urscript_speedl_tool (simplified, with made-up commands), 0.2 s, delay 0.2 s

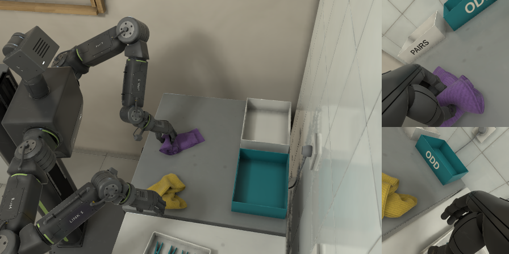R -190 1028 579, 0 100 0, 99 0 14, 44, tips 12 11 104, 18 67 105, 3 68 106, -10 68 102, -23 70 92. L -161 1124 923, 8 100 0, -99 8 -15, 7, tips 14 -32 103, 17 -52 104, 4 -52 104, -10 -50 102, -24 -50 92. Base. Camera 1160, -5 75 66, 100 6 0

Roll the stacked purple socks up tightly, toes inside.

right: speedl(in_tool([0.000, 0.000, 0.000, 0.00, 0.00, 0.00]), a=5)
right: rq_move(115)
right: set_thumb([0.000, 0.000, 0.000])
right: set_index([0.000, 0.000, 0.000])
right: set_middle([0.000, 0.000, 0.000])
right: set_ring([0.000, 0.000, 0.000])
right: set_little([0.000, 0.000, 0.000])
left: speedl(in_tool([-0.001, -0.019, -0.024, -0.71, 0.08, -0.08]), a=5)
left: rq_move(254)
left: set_thumb([0.000, -0.005, 0.001])
left: set_index([0.000, 0.000, 0.000])
left: set_middle([0.000, 0.000, 0.000])
left: set_ring([0.000, 0.000, 0.000])
left: set_little([0.000, 0.005, 0.000])
set_base([0.000, 0.000, 0.00])
